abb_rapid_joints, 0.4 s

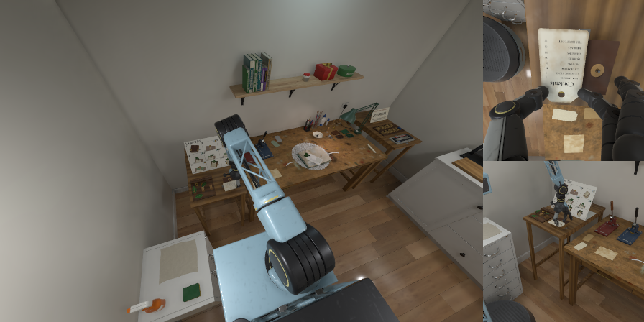R joints -8 77 -12 85 35 22 -28, 746 -6 917, 0 2 -100, 100 0 0, 54, tips 0 -40 176, 30 100 173, 0 37 178, -30 100 174. Torso joints 896. Base. Camera 15 179 2044, 63 -20 -75, -30 -95 0
MoveAbsJ [-7.6,76.6,-11.6,85.4,34.7,21.6,-27.8], vmax, fine, tool0;
g_MoveTo 54.4;
Set_thumb [0.0,-40.3,176.2];
Set_index [30.3,99.6,173.5];
Set_middle [0.0,37.3,178.4];
Set_ring [-30.3,100.3,173.8];
Set_torso [895.7];
Set_base [0.0,0.0,0.0];

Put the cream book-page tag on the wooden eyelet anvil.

MoveAbsJ [-7.8,77.6,-11.7,84.6,34.9,21.4,-27.2], vmax, fine, tool0;
g_MoveTo 39.0;
Set_thumb [0.0,-35.8,175.2];
Set_index [30.3,99.7,173.4];
Set_middle [0.0,28.6,176.5];
Set_ring [-30.3,100.0,174.0];
Set_base [0.1,0.0,0.0];
